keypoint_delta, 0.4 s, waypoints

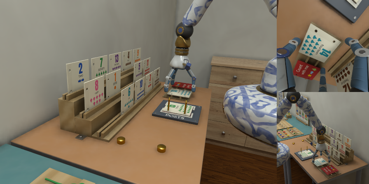R 194 257 879, -1 100 0, -93 -1 37, 130, tips 0 -73 147, 63 37 147, -63 37 147. Base. Camera 301, 1 31 95, 100 -5 0

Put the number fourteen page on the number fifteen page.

R504522497488500504513500496t500511500i494496500m506496500 B500500500
